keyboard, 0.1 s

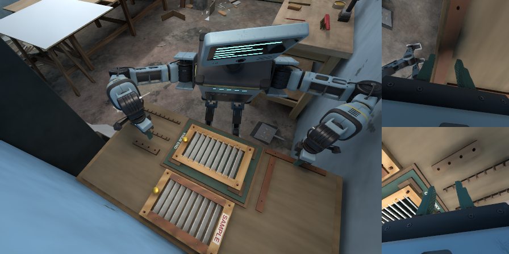R -244 657 409, 1 100 0, -74 1 68, 40. L 448 768 313, 0 100 0, -46 0 -89, 41. Base. Camera 1675, -5 83 55, 100 6 0

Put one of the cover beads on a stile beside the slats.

R> a11 f4
